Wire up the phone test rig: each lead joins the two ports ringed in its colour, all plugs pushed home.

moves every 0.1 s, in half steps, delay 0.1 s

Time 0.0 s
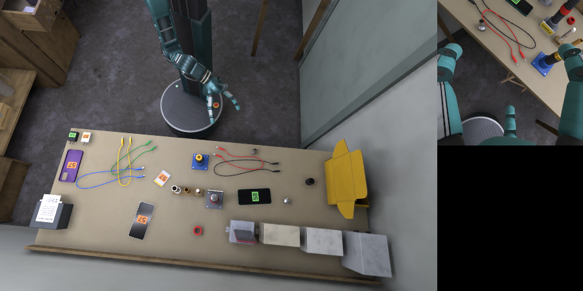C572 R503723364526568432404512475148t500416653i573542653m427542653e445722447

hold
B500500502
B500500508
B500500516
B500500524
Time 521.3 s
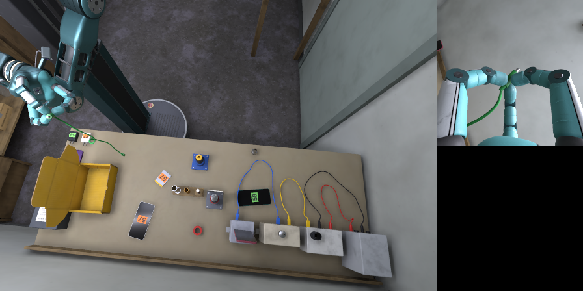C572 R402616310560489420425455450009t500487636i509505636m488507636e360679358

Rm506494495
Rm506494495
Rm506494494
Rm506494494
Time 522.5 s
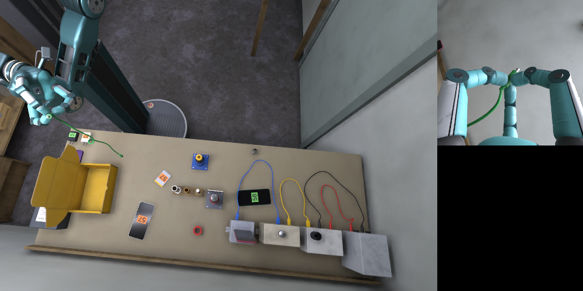C572 R402616310560489420425455450009t500487636i509505636m488507636e360679358

Rm506494495 B508500500
Rm506494494 B517500500
Rm506494494 B525500501
Rm506494494 B533500502
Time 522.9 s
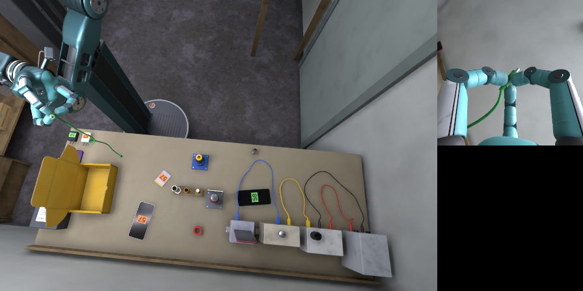C572 R405616309560489420425456450009t500487636i509505636m488507636e364679358

Rm506494495 B541500503
Rm506494495 B548500503
Rm506494495 B553500503
Rm506494494 B558500503
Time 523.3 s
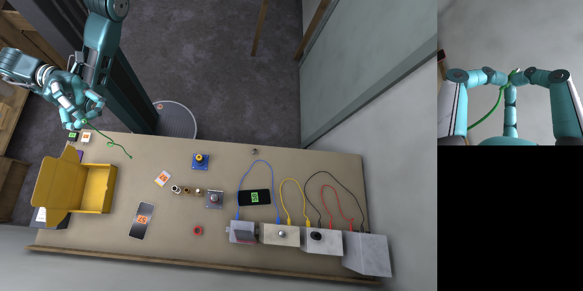C572 R425616306560489421426456450009t500487636i509505636m488507636e381679355

Rm506494494 B563500503
Rm506494495 B567500503
Rm506494495 B569500504
Rm506494495 B571500504
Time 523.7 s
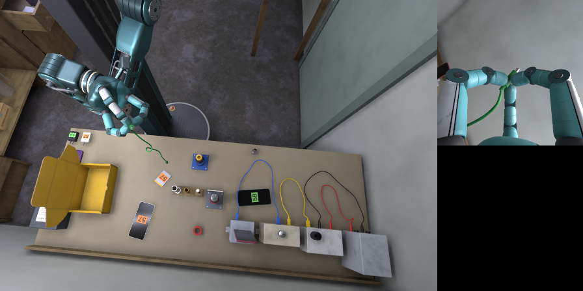C572 R453616302561489421426456449009t500487636i509505636m488507636e407679350

Rm506494494 B571500504
Rm506494494 B571500504
Rm506494495 B570500504
Rm506494495 B567500503
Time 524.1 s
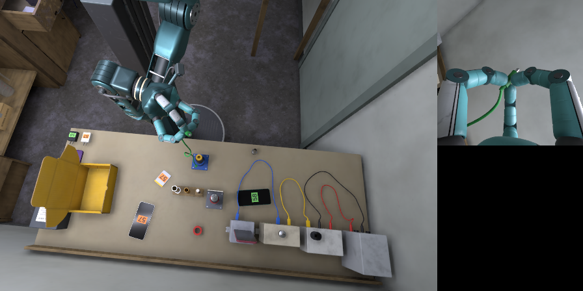C572 R485616298562489422427455448009t500487636i509505636m488507636e439679346

Rm506494495 B563500503
Rm506494494 B559500503
Rm506494494 B555501503
Rm506494495 B549500503
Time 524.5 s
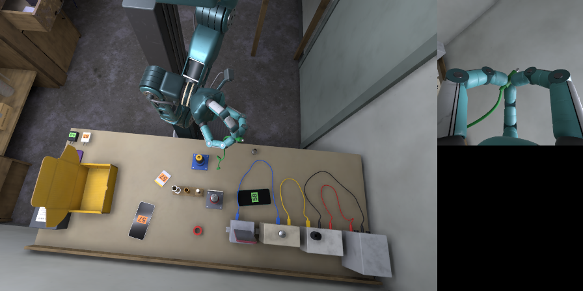C572 R513616294562489422427455448009t500487636i509505636m488507636e466679342

Rm506494495 B542500501
Rm506494495 B534500501
Rm506494494 B526500502
Rm506494494 B518500501
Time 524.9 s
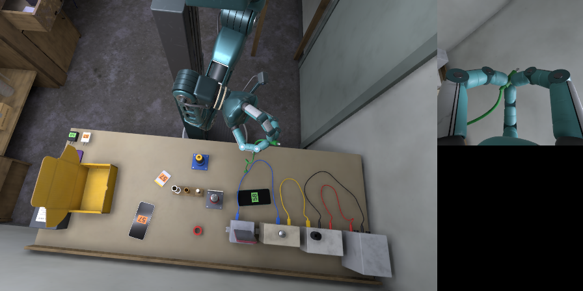C572 R531616292563489423428455447009t500487636i509505636m488507636e486679339

Rm506494495 B510500500
Rm506494495
Rm506494495
Rm506494494
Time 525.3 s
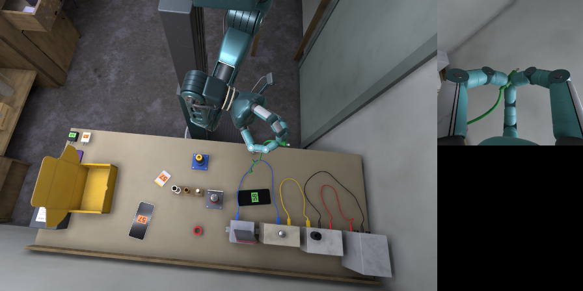C572 R535616292563489423428455447009t500487636i509505636m488507636e491679338

Rm506494494
Rm506494495
Rm506494495
Rm506494495
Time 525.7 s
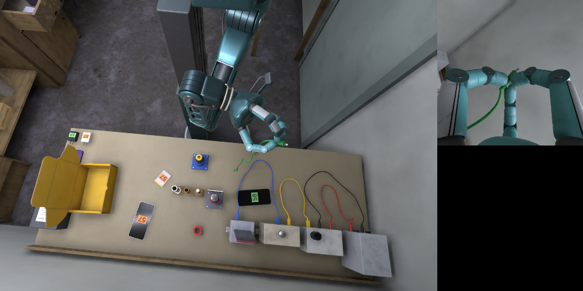C572 R534616292563489423428455447009t500487636i509505636m488507636e491679338

Rm506494495
Rm506494494
Rm506494494
Rm506494495
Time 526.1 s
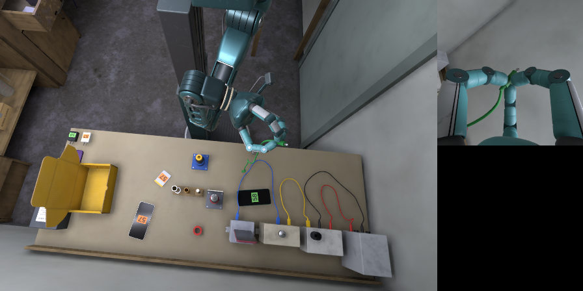C572 R534616292563489423428456447009t500487636i509505636m488507636e491679338

Rm506494495
Rm506494495
Rm506494494
R496504500498502500500m506494494
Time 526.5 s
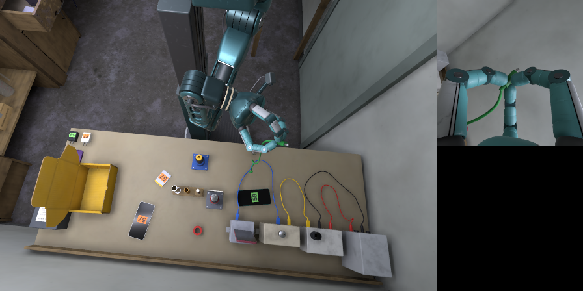C572 R534616292563489423428455447009t500487636i509505636m488507636e491679338

R492510500498506500500m506494495
R484520501494512498500m506494495
R476532501490520496500m506494495
R468544501488526496500m506494495
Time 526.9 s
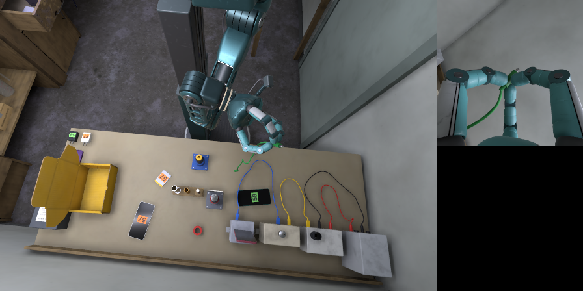C572 R531619292558486419424454454009t500487636i509505636m488507636e491682341

R464548501488528496500m506494495
R462548499488528496500m506494495
R464548499486528496500m506494494
R466548499490524498500m506494494
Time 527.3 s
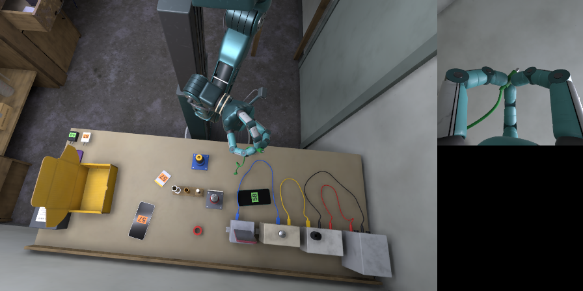C572 R523629291539476411415454475009t500487636i509505636m488507636e495695354

R466548499496520498500m506494495
R464548497498518498500m506494495
R462550497500516500500m506494495
R462550499502516500500m506494495
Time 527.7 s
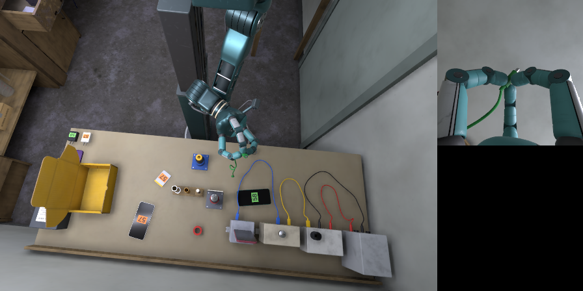C572 R515639291525472407412454490009t500487636i509505636m488507636e501705367

R464548499500516500500m506494495
R470540499500514500500m506494495
R480528499500508500500m506494495
R488516498502504500500m506494495
